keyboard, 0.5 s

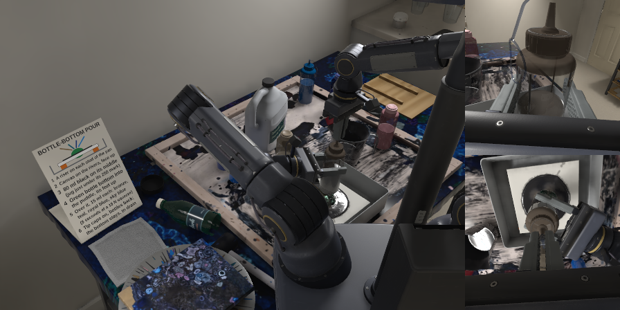R 290 776 1010, 0 100 0, -77 0 -64, 7. L 304 887 1014, 98 9 20, 20 0 -98, 54. Base. Camera 1854, 0 64 76, 100 0 0

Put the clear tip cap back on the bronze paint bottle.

R> f13 x7 L> x6
